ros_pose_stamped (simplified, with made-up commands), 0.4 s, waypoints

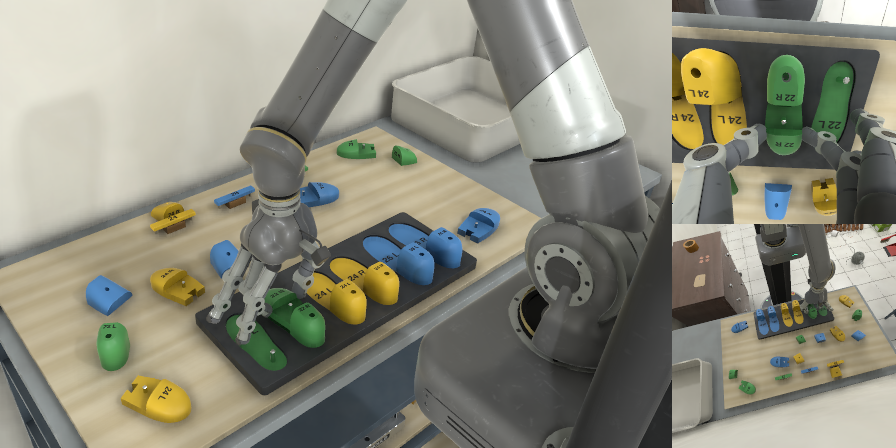R 471 119 64, -1 0 -100, 0 100 0, 43, tips 0 -34 176, 30 95 176, 0 32 178, -30 108 171. Base. Camera -168 576 781, 60 -54 -59, -64 -76 3
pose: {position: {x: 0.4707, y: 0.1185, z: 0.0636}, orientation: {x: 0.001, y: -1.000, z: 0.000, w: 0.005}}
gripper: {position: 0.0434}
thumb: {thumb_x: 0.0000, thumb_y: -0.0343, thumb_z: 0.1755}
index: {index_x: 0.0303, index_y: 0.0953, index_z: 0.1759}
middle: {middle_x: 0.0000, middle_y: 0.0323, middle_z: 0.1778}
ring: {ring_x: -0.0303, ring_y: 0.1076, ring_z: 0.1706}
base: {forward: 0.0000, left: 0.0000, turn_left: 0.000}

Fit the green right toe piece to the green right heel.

pose: {position: {x: 0.4707, y: 0.1185, z: 0.0556}, orientation: {x: 0.002, y: -1.000, z: 0.000, w: 0.005}}
gripper: {position: 0.0288}
thumb: {thumb_x: 0.0000, thumb_y: -0.0012, thumb_z: 0.1629}
index: {index_x: 0.0303, index_y: 0.0950, index_z: 0.1760}
middle: {middle_x: 0.0000, middle_y: -0.0177, middle_z: 0.1540}
ring: {ring_x: -0.0303, ring_y: 0.1081, ring_z: 0.1697}
base: {forward: -0.0002, left: 0.0000, turn_left: 0.000}
